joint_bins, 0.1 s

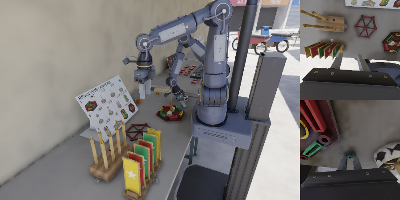R joints 4 54 5 116 -48 51 20, 296 -212 838, -42 -24 -88, 49 -87 0, 17. L joints -76 24 -109 106 6 71 -34, 342 348 1148, 0 0 -100, -1 -100 0, 46. Torso joints 584. Base. Camera 8 988 1460, 40 -81 -43, -90 -43 -2

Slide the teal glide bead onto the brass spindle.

127 122 130 130 132 132 126 0 128 128 128 128 128 128 128 107 128 128 128 128
